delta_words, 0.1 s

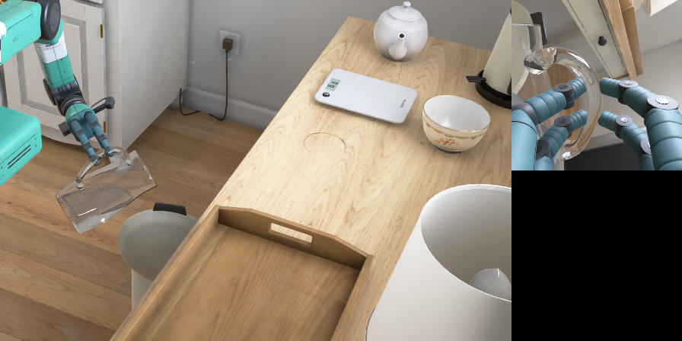R -259 1078 1476, 50 11 -86, -26 -93 -27, 9, tips 19 -16 146, 18 9 145, -18 7 144, -18 -16 147. Camera 1773, 5 60 80, 100 -9 0

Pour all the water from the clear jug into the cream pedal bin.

R right 7 up 2 away 1 tipnear 2 ccw 1 tipleft 4 close 9t502532482i493470481m494466475r493538479
